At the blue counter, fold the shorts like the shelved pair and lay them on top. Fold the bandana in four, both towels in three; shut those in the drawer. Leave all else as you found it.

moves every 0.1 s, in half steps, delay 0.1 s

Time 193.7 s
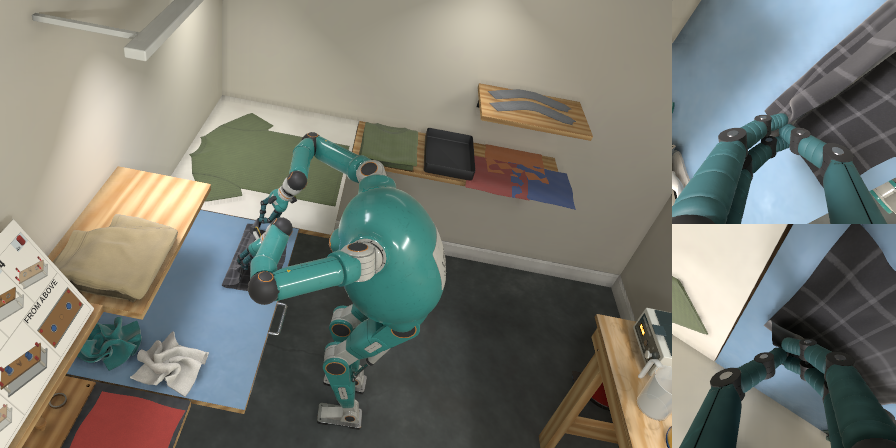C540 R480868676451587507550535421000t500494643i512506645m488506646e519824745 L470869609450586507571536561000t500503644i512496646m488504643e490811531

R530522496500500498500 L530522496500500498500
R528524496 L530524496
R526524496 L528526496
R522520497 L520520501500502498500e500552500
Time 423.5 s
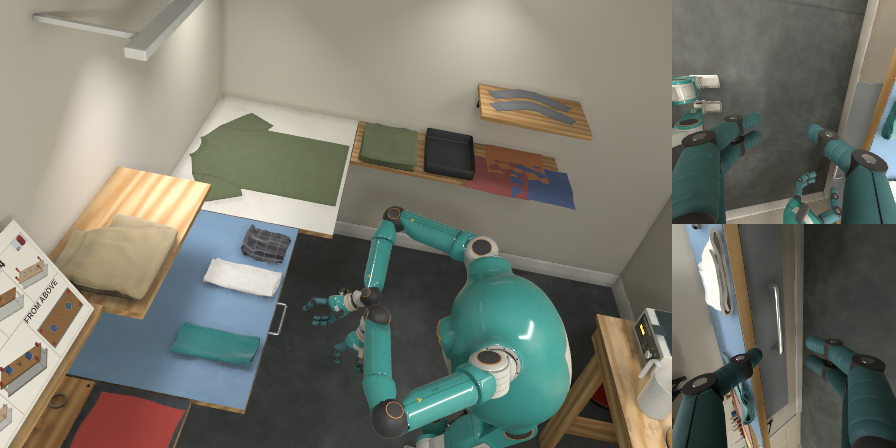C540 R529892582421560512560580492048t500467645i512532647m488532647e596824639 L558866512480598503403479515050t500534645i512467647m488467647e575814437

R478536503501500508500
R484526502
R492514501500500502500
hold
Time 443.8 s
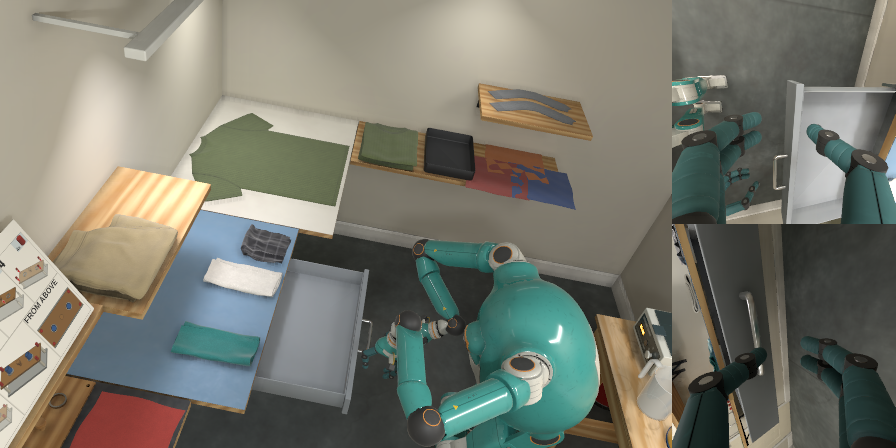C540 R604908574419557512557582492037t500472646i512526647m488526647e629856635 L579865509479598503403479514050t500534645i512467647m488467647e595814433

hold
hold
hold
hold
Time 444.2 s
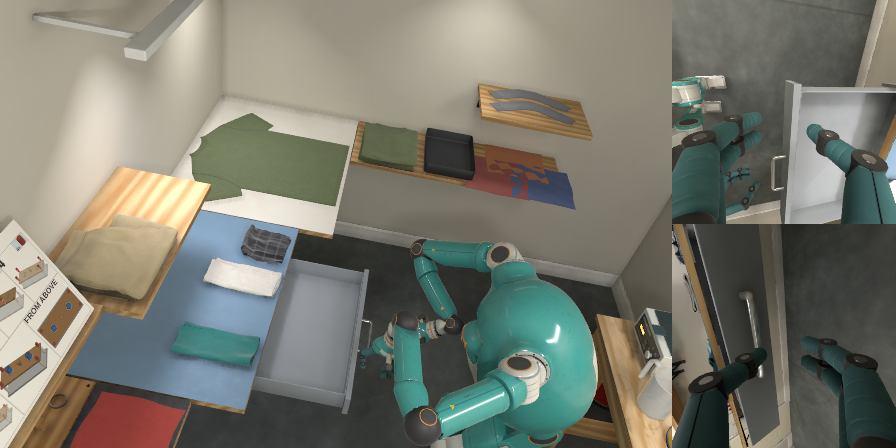C540 R603908574419558512557582492037t500472646i512526647m488526647e628855636 L577866509480598503403479514050t500534645i512467647m488467647e595814434

hold
hold
R496498501499500492500 Lt500508500i500492500m500492500
R490494504498500484500 Lt500516500i500484500m500484500
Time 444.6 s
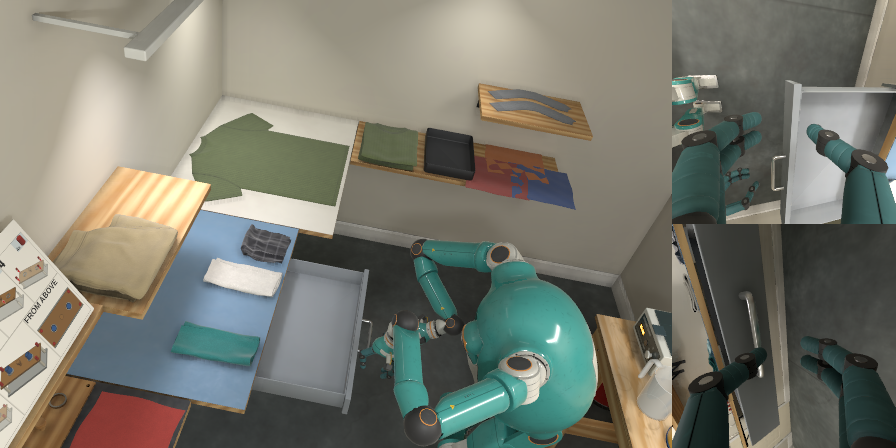C540 R603908574420558512558581492037t500472646i512526647m488526647e628855636 L577866509480598503403479514050t500534645i512467647m488467647e595814434

R486490504496500476500 Lt500523500i500477500m500477500
R484488502495500470500 Lt500518500i500481500m500482500
R483486505497498466500
R481484507497498466500 L498500500
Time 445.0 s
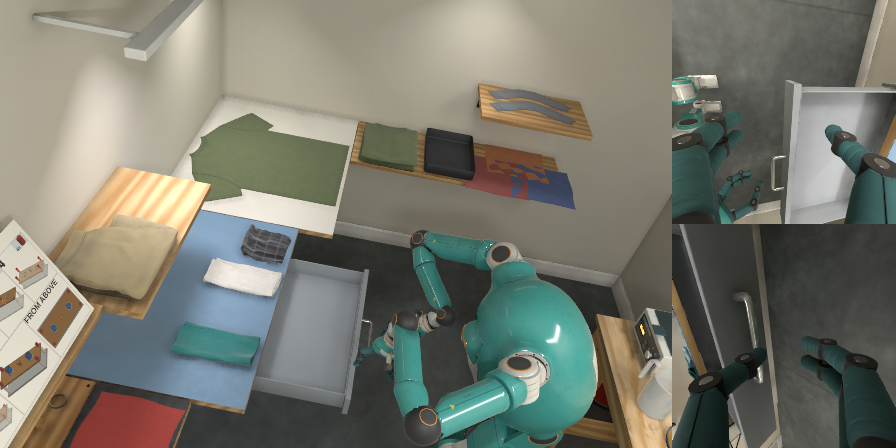C540 R600906575432573510572569490037t500472646i512526647m488526647e626848639 L577866509480598503403479514095t500557646i512445647m488445647e595814434

R481476507495500466500 L494500501
R481466507495500466500t500501499 L490502502500500498500m500499500
R483452507495500464500 L484504502
R483442509495500464500 L480504501500498498500
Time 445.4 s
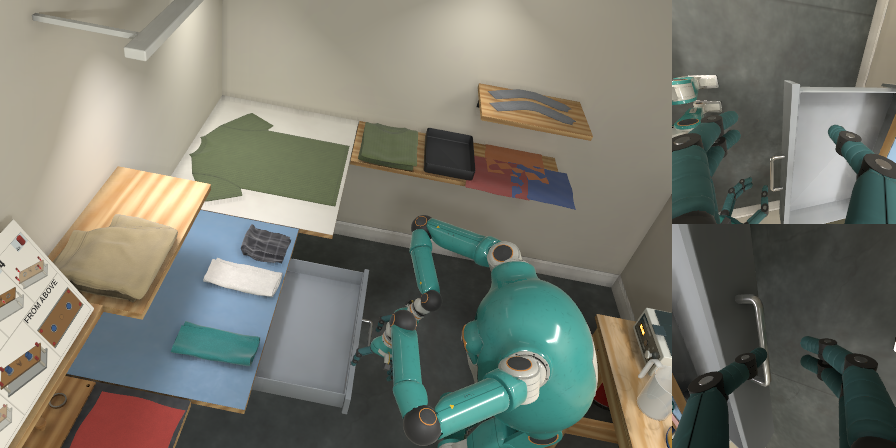C540 R596900576453588507587548488036t500473646i512526647m488526647e625835644 L576866510480598503403480514099t500559646i512442647m488443647e594814434

R476440512497500466500 L474504504499498496500
R470442515497500470500 L468506505499500496500
R458452517496500476500 L462508506499500496500
R448462518495500483500 L460508506499500494500
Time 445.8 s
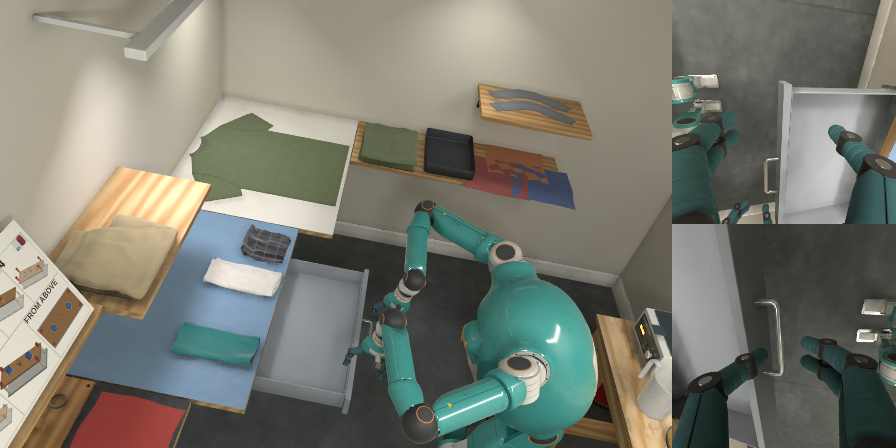C540 R591888579474596504596526487036t500473645i512526647m488526647e625820647 L570867510483599502402483514100t500559646i512442647m488442647e593815436

R445470521498500488500 L459508508499500494500
R441476523498500490500 L459508508499500496500
R439478524498500490500 L459510508499500496500
R441478521499502492500e488484488 L457510507499500494500
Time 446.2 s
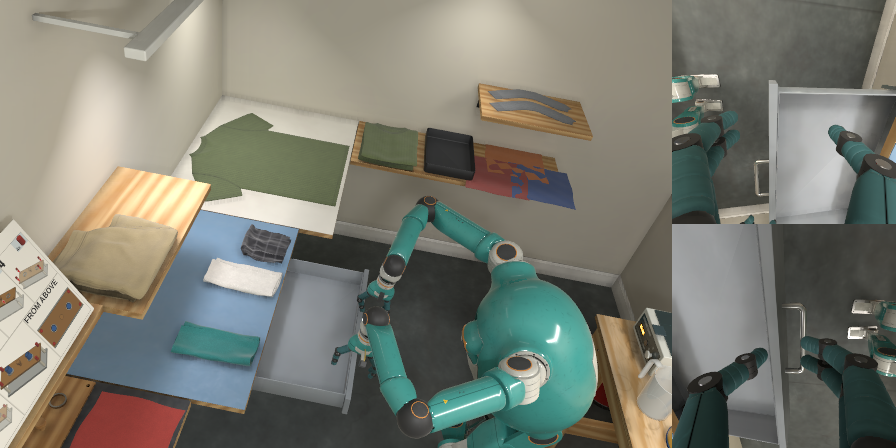C540 R579881584484599502598516486036t500473645i512526647m488526647e625815647 L561869512488599502402487514100t500559646i512442647m488442647e591816440

R441478521501502492500 L457508509499500494500
R441478521501500492500 L459508508499500496500
R439478522499500492500 L458510506499500496500
R441478521499500492500 L458510506499500496500
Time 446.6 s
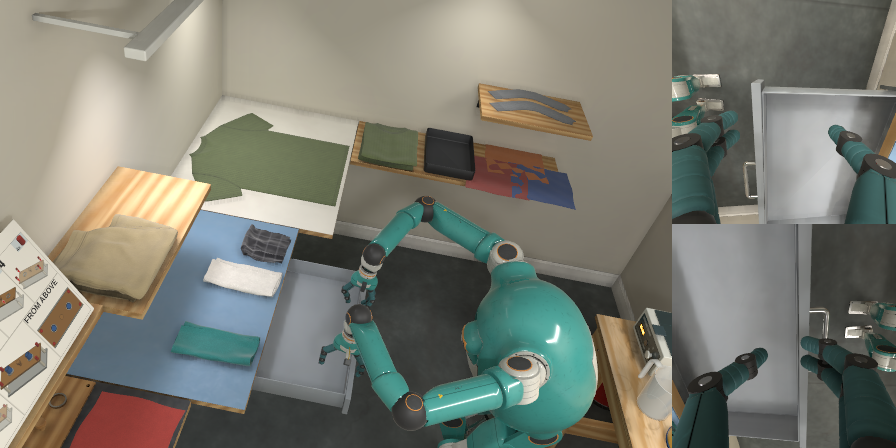C540 R566876588490600501598510485036t500473645i512526647m488526647e621812643 L551871513492600501401492514100t500559646i512442647m488442647e589818446

R452482518499500494500 L467506507499500496500
R468488513499500496500 L477504506
R483494507 L488502502
hold
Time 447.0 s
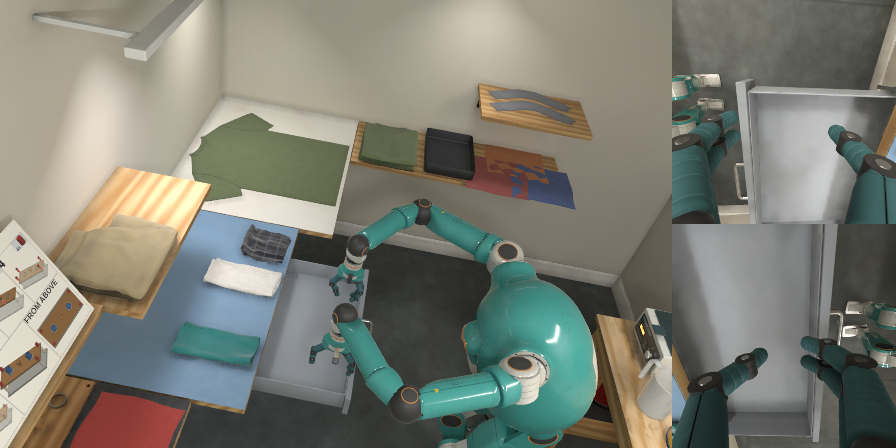C540 R556873592495600500599505485036t500473645i512526647m488526647e617812638 L545873515495600501401495514100t500559646i512442647m488442647e587819451

hold
L500500500
B501500500
B506499500
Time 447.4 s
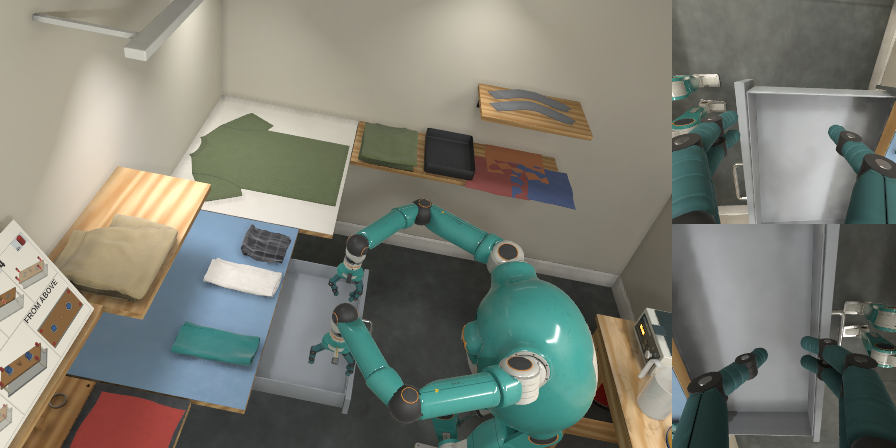C540 R556873592495600501599505485036t500473645i512526647m488526647e617812638 L545873514494600501401494514100t500559646i512442647m488442647e587819451

B517498500
B529496501
B540494501
B549493501
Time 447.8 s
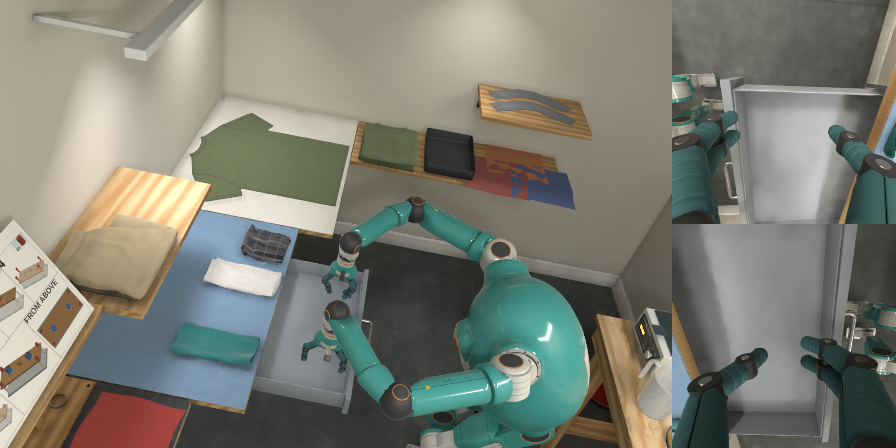C540 R548872594494600501599506486036t500473645i512526647m488526647e611812640 L537872517494600501401494514100t500559646i512442647m488442647e581819453

B555492500
B560492501
B563491501
B564491501
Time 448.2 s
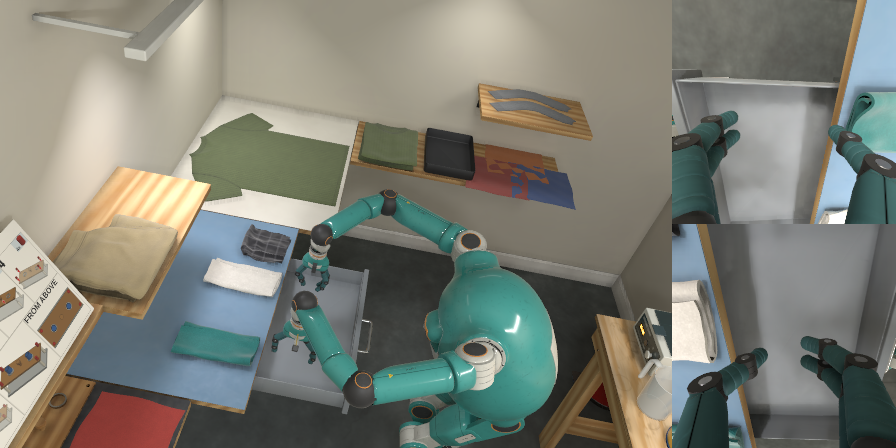C540 R520873602495600501599506486036t500473645i512526647m488526647e580812648 L509872524494600501401494514100t500559646i512442647m488442647e551819461

B562491501
B557492501
B550493501
B542494501
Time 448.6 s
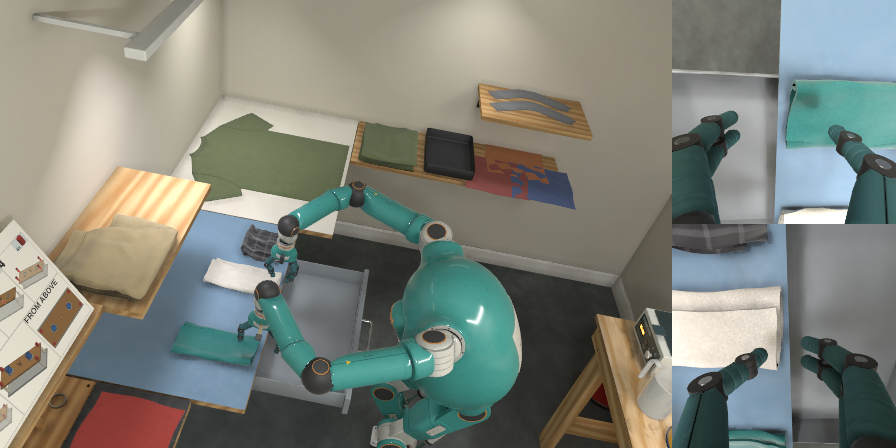C540 R495873609495600500599505486036t500473645i512526647m488526647e555812655 L484873531495600501401495513100t500559646i512442647m488442647e527819468

B532496500
B521497500
B510499500
hold
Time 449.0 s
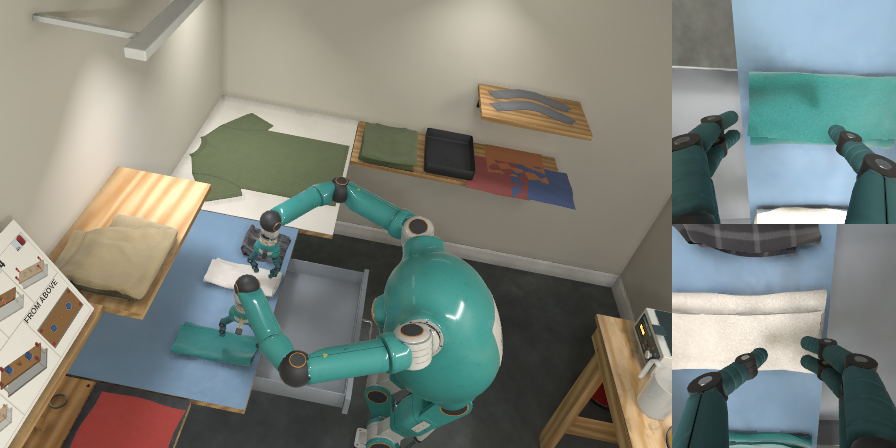C540 R485873611495600500599505486036t500473645i512526647m488526647e546812658 L474873534495600501401495513100t500559646i512442647m488442647e518819471

hold
hold
hold
hold
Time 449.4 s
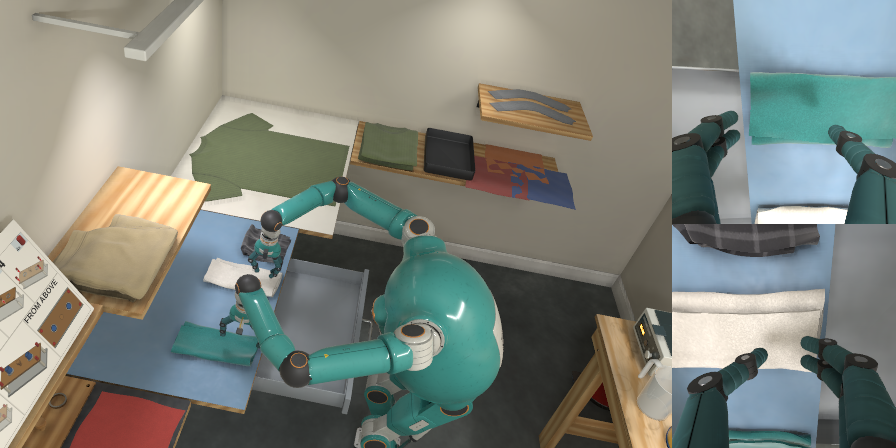C540 R485873611495600501599505486036t500473645i512526647m488526647e546812658 L475872534494600501401494513100t500559646i512442647m488442647e517819471

hold
hold
R498502500t500493500i500506499m500507500 L498502500
R496504501t500485500i500515499m500515500 L494504501
R492506499t500478500i500522500m500522500 L492508501
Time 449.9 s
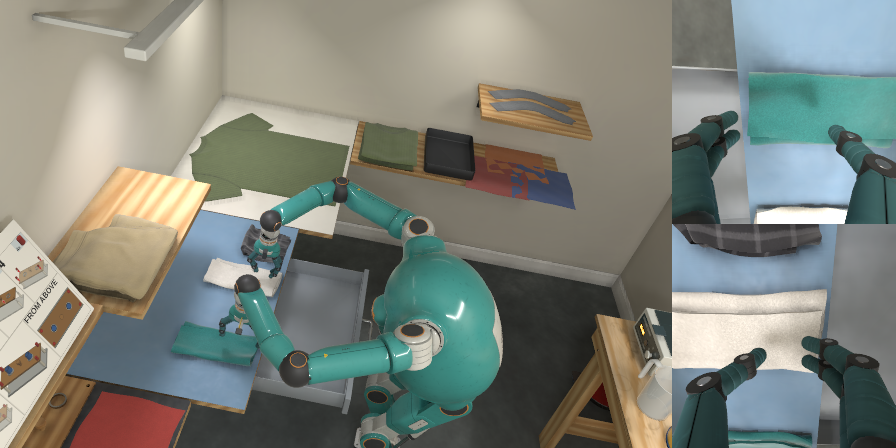C540 R485873611495600501599505486048t500467645i512532647m488532647e545812658 L474873534495600501401494513100t500559646i512442647m488442647e517819471

R490508499500500498500t500475500i500526500m500526500 L490508501500500498500
R490508499t500481500i500519500 L490508501
R490508501 L488508502
R490508501 L488508502
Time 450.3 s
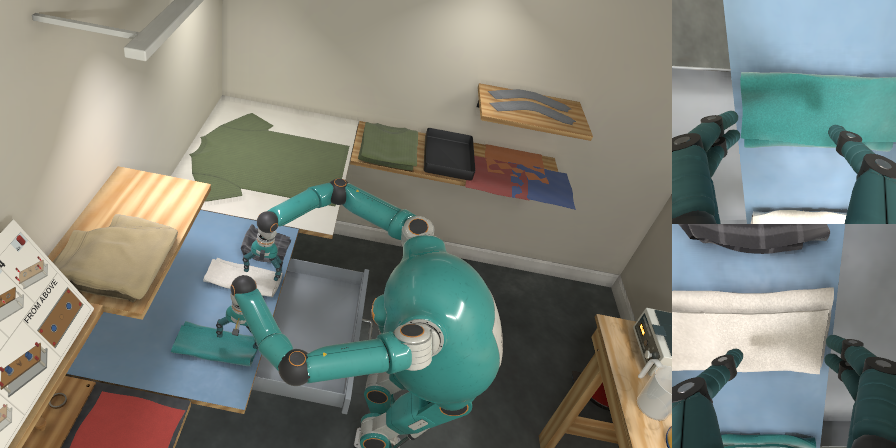C540 R482875611496600500599504486097t500442646i512556647m488557647e544813656 L471875534496600501401495513100t500559646i512442647m488442647e517820473

R490508499500500498500 L488510500500500498500
R490508499 L488510500
R490510499 L490508501
R490508501 L490508501
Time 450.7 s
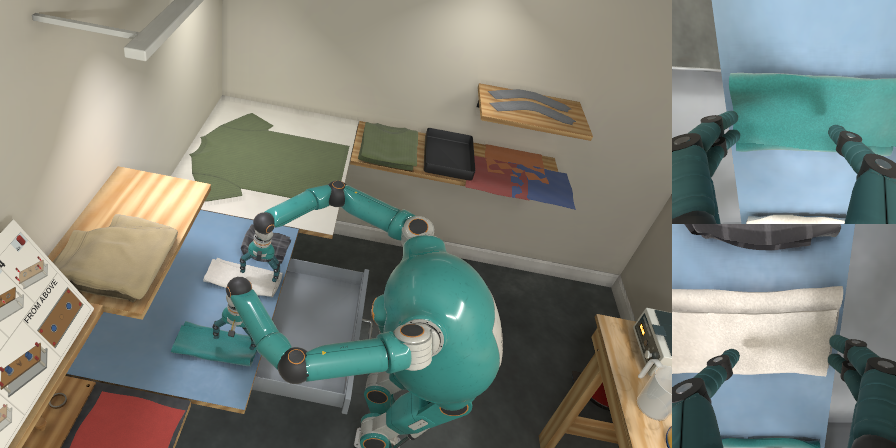C540 R481876611497600500599503486099t500441646i512557647m488558647e543814654 L469877534497600501401497513100t500559646i512442647m488442647e516821475

R490508501500500498500 L488508502500500498500
R490508499 L488508502
R490508499 L488508502
R490508501 L490508501
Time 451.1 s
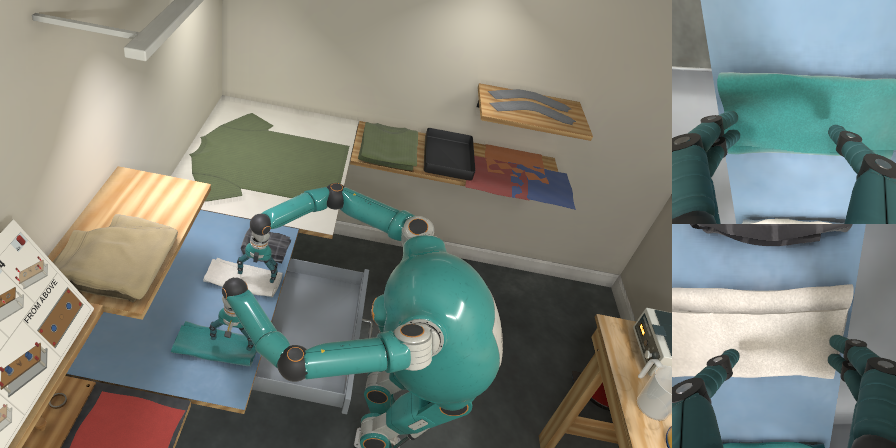C540 R478878611498600500599502486099t500441646i512558647m488558647e542815652 L467878534498600500401498513100t500559646i512442647m488442647e516821477

R492508501500500498500 L490508501500500498500
R490508499 L488510500
R490508499 L488510500
R490508501 L488508502
